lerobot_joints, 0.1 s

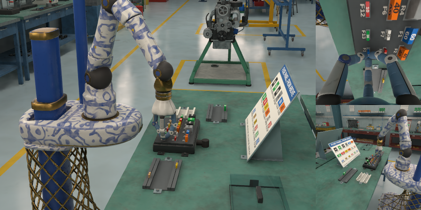R joints 41 16 13 128 -5 36 6, 364 -167 59, 1 0 -100, 87 -49 1, 2, tips 0 -9 145, 8 5 145, -7 4 144. Torso joints 526. Base. Camera 630 -1707 705, -18 93 -32, 98 18 -1
{"j1.pos": 41.2, "j2.pos": 15.9, "j3.pos": 13.4, "j4.pos": 128.4, "j5.pos": -5.5, "j6.pos": 35.9, "j7.pos": 5.6, "grip.pos": 1, "thumb_x.pos": 0.0, "thumb_y.pos": -9.2, "thumb_z.pos": 145.0, "index_x.pos": 7.9, "index_y.pos": 4.9, "index_z.pos": 144.9, "middle_x.pos": -7.1, "middle_y.pos": 4.2, "middle_z.pos": 144.1, "t1.pos": 525.6, "forward.pos": 0.0, "left.pos": 0.0, "turn_left.pos": 0.0}

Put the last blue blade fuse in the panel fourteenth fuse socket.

{"j1.pos": 40.9, "j2.pos": 16.4, "j3.pos": 13.3, "j4.pos": 128.5, "j5.pos": -5.7, "j6.pos": 35.3, "j7.pos": 6.0, "grip.pos": 0, "thumb_x.pos": 0.0, "thumb_y.pos": -0.7, "thumb_z.pos": 140.3, "index_x.pos": -2.0, "index_y.pos": -2.9, "index_z.pos": 138.3, "middle_x.pos": 2.5, "middle_y.pos": -1.9, "middle_z.pos": 137.5, "t1.pos": 525.2, "forward.pos": 0.1, "left.pos": -0.1, "turn_left.pos": 0.0}
